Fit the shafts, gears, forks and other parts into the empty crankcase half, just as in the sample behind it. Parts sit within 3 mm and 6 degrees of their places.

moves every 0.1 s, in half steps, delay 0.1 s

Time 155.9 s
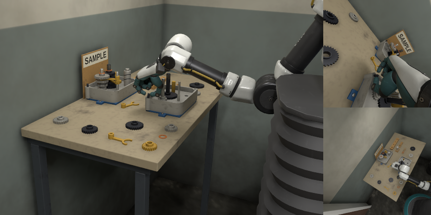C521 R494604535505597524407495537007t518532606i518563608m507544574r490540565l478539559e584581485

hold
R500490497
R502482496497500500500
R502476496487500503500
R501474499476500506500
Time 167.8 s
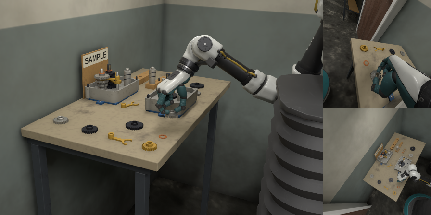C521 R513603503502600493410498456008t518530607i518562609m506544563r490542556l478542551e602583498

R480444587506518516500
R479446588507520517500
R479446588509520516500
R479448585508518515500
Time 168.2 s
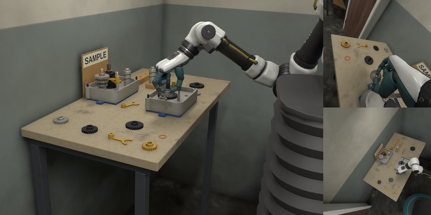C521 R508592522490599498406490468008t518530607i518562609m506544563r490542556l478542551e606576515

R478448586506518516500
R481460578506516516500
R486478563506512513500
R493494538504508507500
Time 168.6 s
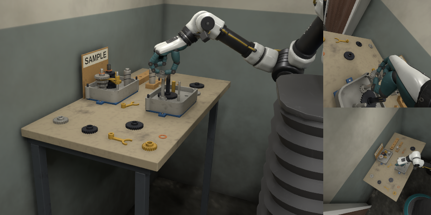C521 R503583539480598504404481479008t518530607i518562609m506544563r490542556l478542551e608569525

R498498515503504503500
hold
hold
hold
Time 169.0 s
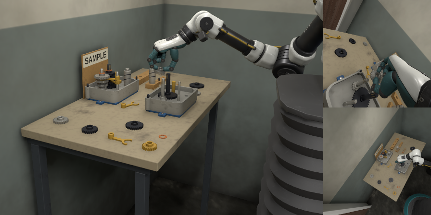C521 R502584543478597506404479481008t518530607i518562609m506544563r490542556l478542551e608568526

hold
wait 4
R499494496
hold
hold
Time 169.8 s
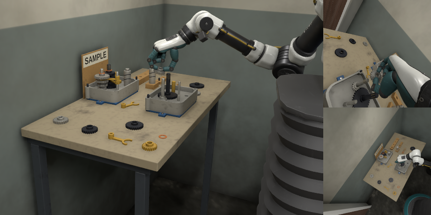C521 R502583543477597506404479481008t518530607i518562609m506544563r490542556l478542551e608568526

hold
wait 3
R509504492499506501500
R518510487497512503500
R522514486496512501500
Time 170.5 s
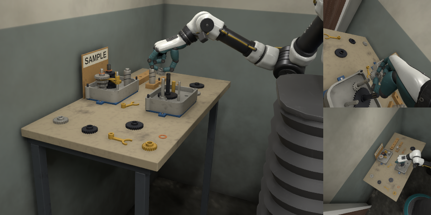C521 R503585542477597506404478485008t518530607i518562609m506544563r490542556l478542551e611569525

R521514487497510500500
R512512492
R504508496500502500500
R499502499
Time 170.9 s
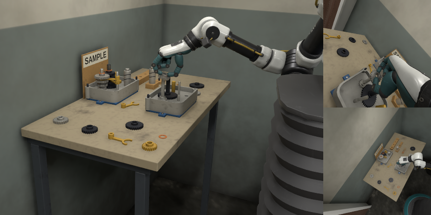C521 R506588540477597505403478490008t518530607i518562609m506544563r490542556l478542551e614570524

R497502500499500499500
R496500501492500488500
R494500502484500476500
R494500502479500470500
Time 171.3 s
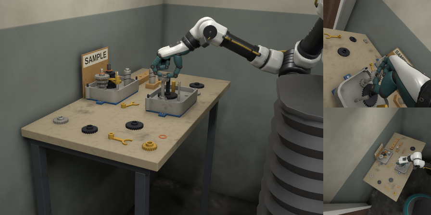C521 R506589541485599500401485491008t518530607i518562609m506544563r490542556l478542551e609570524

R496500501480500472500
R497498500487500482500
hold
hold
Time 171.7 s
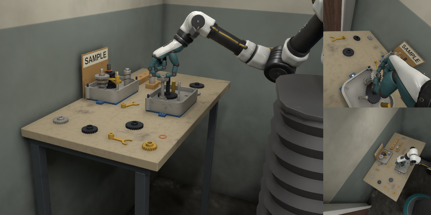C521 R505590541499599490400498492008t518530607i518562609m506544563r490542556l478542551e601568524

hold
hold
R500522497
R500548497
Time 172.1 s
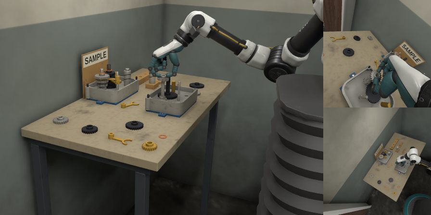C521 R505591541499599490400498492008t518530607i518562609m506544563r490542556l478542551e601569523

R502564496499500499500
R501558499
R501544499
R501524499
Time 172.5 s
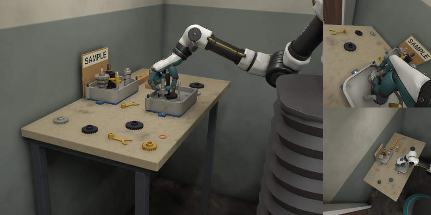C521 R505604541500599489400499492008t518530607i518562609m506544563r490542556l478542551e601572519

R501508499
hold
hold
Rt500510495i502489494
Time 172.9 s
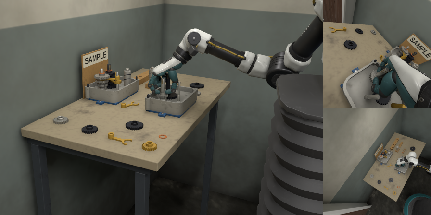C521 R506605541499599489400498492008t518530607i518562609m506544563r490542556l478542551e601573519

R500498497t500500501i500499500
Rt500498500i500502500
Rt500496501i500504500
Rt500497500
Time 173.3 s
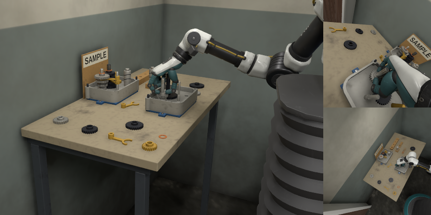C521 R505605541499599489400498492011t518529607i518564609m506544563r490542556l478542551e601573519

hold
Rt500498500
hold
R503482497t499493500i499506500m500499505r500498503l500499501
R503452497i498507499m500498507r500498506l500498505
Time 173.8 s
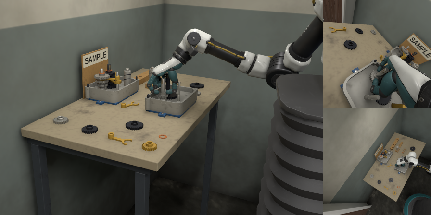C521 R505605541500599489400499492014t518526607i518566609m506544563r490542556l478542551e602572519

R501420499t499498500i499504499m500499509r500499505l500499504
R503400503500502500500m500500506r500500503l501499506
R514414522500508500500i500499500m500501504r500500502
R531452556499516499500t500501500i500499500r500500502l501499504
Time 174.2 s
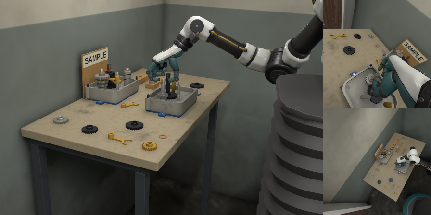C521 R506589542499599490400498493019t517523607i517571608m506543572r490541561l478540556e602567526

R546494582499520499500i500499500r500500502l500500502
R551516594499524501500m500500501r500500502
R551524594499524501500r500500502l500500501
R551524591500524500500r500500502
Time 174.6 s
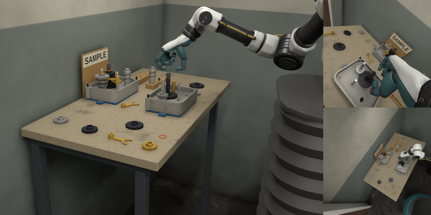C521 R515588559498599489400499508018t517523607i517570608m506543574r490540564l479539559e615556538

R551526591500524500500
R550528592500524500500
R550526592499524499500
R550526592499524499500
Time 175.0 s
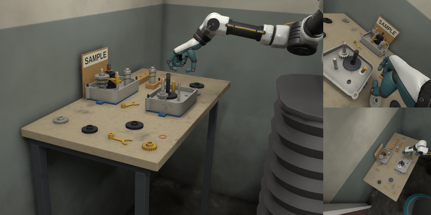C521 R525594579496599488403499525018t517524607i517570608m506543574r490540566l479539560e623547543

R550526592500524500500
R551526591500524500500
R551528591500524500500
R548530591500524500500
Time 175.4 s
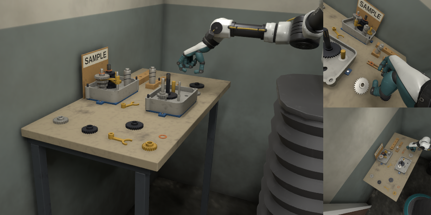C521 R536601599494599488409500542018t517523607i517570608m506543574r490540566l479539560e623545545

R539540572500520500500
R526546544500514500500
R512540519
R504518504
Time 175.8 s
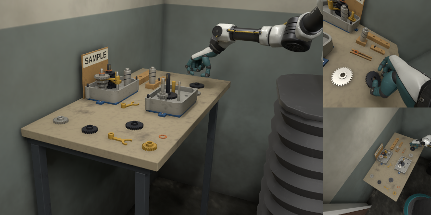C521 R543610613492599488415500553018t517523607i517570608m506543574r490540566l479539560e615548543

hold
hold
hold
hold
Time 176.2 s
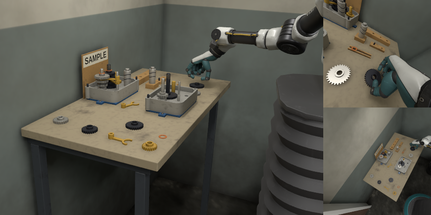C521 R543611613492599488415500553018t517523607i517570608m506543574r490540566l479539560e614549543

hold
hold
hold
hold
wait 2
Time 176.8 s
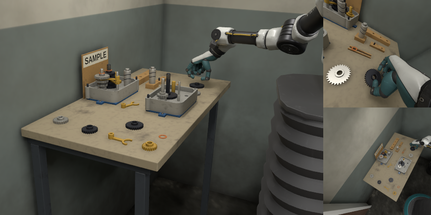C521 R543611613492599488415500553018t517523607i517570608m506543574r490540566l479539560e614549543

R502498496
R500512497
R501526499
R500526497
R502516496501502499500
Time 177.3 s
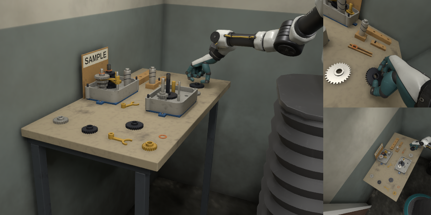C521 R543616614492599488415500553018t517523607i517570608m506543574r490540566l479539560e610550542

hold
hold
hold
hold
hold
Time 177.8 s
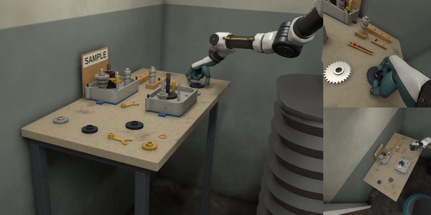C521 R543617613493599489416500554018t517524607i517570608m506543574r490540566l479539560e610551541

hold
R503494497
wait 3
R502496496t501505500i501495500
hold
Ri500495500
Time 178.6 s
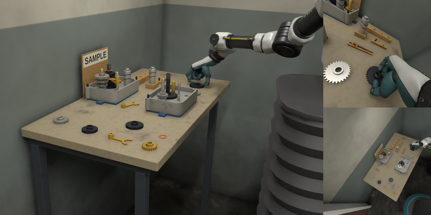C521 R543617614493599489416500554017t517524607i517569608m506543574r490540566l479539560e610551541

Ri500495500
Rt500501500i501495500
R502496496t500502500i500500499
Rt499501500i500499500
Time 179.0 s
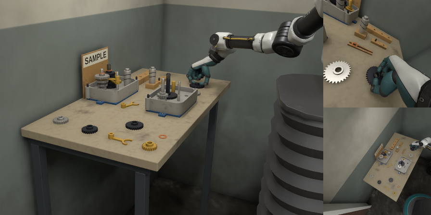C521 R543617614493599489416500554010t518529607i518563608m506543574r490540566l479539560e610551541

Rt500506497i501493497m500500499r500500499l500500499
Rt501512494i503486493m500500497r500500497l501500497
Rt502517491i504482489
Rm500500497r500500497
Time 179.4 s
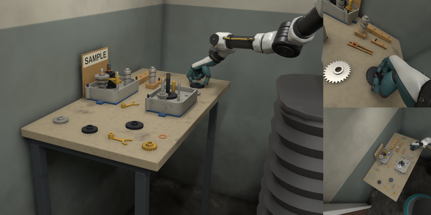C521 R543617614493599489416500554008t518530606i518562608m506543572r490540563l479539557e610551541

Rt502518491i503481489m500500497r500500497l501500497
R502490496m500500497
R502484496m500500497r500500497
R502468496t502518490m500500497r500500497l500500498
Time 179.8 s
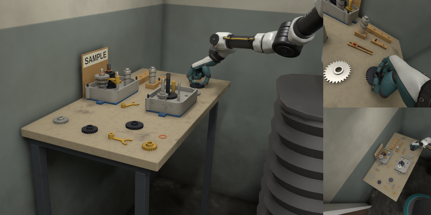C521 R543617614493599489416500554007t517530607i519562608m506543568r491540560l480539555e611551541

R502456496
R502464496m500500497r499501498l500501498
R502482496
hold
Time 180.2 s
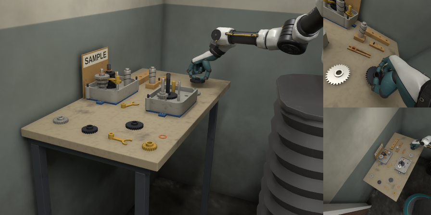C521 R543611614493599489416500554007t517531607i519562609m506544565r490541558l479540553e614549543

Rt503518490m500501498r500501499l500501499
hold
R498480491501498501500
R494458484501496501500r500501499l500501499
R482442468504490502500
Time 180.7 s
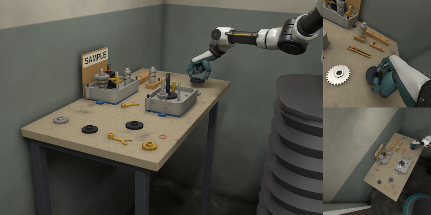C521 R542609613492599489415499553008t518531607i519562609m506545563r490542557l479541552e617547544

R465442440508480503500
R452448422511474506500
R449454415511474506500
R446456414511474506500
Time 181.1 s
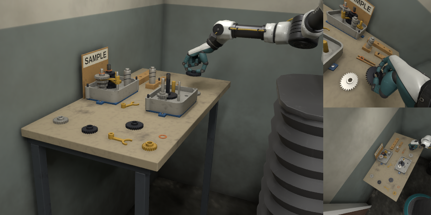C521 R536600603491599493409495542008t518531607i519562609m506545563r490542556l478542551e624544545

R446458414511472506500
R447458416509472508500
R447458416509472508500
R446458417511472506500
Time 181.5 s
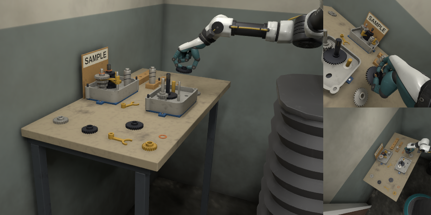C521 R523591584487599500403487521008t518531607i519562609m506545563r490542556l478542551e625546544

R444458416511472506500
R447458416511472506500
R448458417511472506500
R454468426510476505500
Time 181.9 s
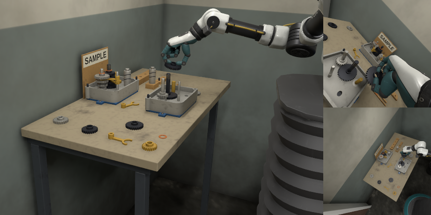C521 R512583567482598505402482500008t518531607i519562609m506545563r490542556l478542551e617554539

R461486441507482505500
R477500462504488502500t504518490r500501500
R491500481501494501500
hold
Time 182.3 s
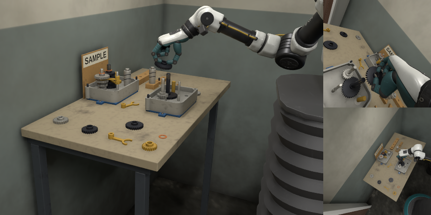C521 R505581557479598507403481487008t518531607i519562609m506545563r490543556l478542551e611561534

hold
hold
hold
hold
